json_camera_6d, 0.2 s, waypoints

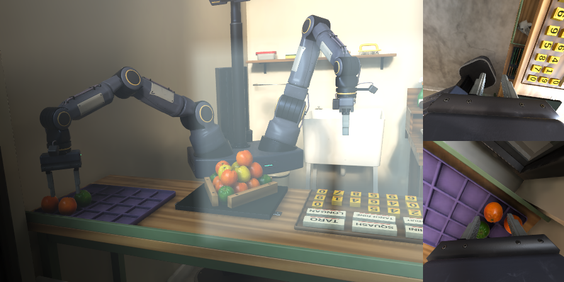R -446 152 1179, 5 98 19, -96 10 -26, 61. L 475 -36 1368, 5 98 20, -30 21 -93, 36. Base. Camera 443, -5 -98 -20
{"right": {"position": [-0.446, 0.152, 1.179], "rotation": [0.280, 0.173, -0.944, -0.959, 0.104, -0.265], "gripper": 0.061}, "left": {"position": [0.475, -0.036, 1.368], "rotation": [0.952, 0.015, -0.306, -0.302, 0.209, -0.930], "gripper": 0.036}, "base": [0.000, 0.000, 0.000]}

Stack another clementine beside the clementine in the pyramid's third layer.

{"right": {"position": [-0.444, 0.152, 1.179], "rotation": [0.280, 0.173, -0.944, -0.959, 0.104, -0.265], "gripper": 0.061}, "left": {"position": [0.475, -0.036, 1.368], "rotation": [0.952, 0.016, -0.305, -0.302, 0.208, -0.930], "gripper": 0.036}, "base": [0.000, 0.000, 0.000]}
